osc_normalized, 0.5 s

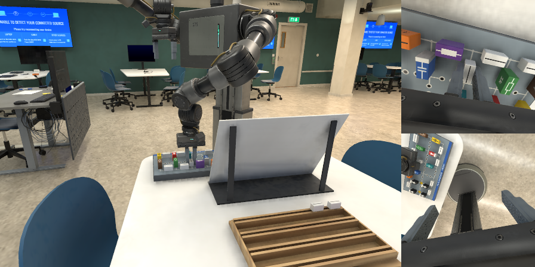R 300 -100 455, 0 0 -100, 0 -100 0, 110. L 400 153 44, 0 0 -100, 80 -60 0, 16. Base. Camera 1064 794 479, -71 -63 -32, -66 75 0

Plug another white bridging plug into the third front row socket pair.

[0.000, 0.000, 0.000, 0.000, 0.000, 0.000, -1.00, 0.002, 0.001, 0.019, 0.000, 0.000, 0.000, 0.35, 0.000, 0.000, 0.000]
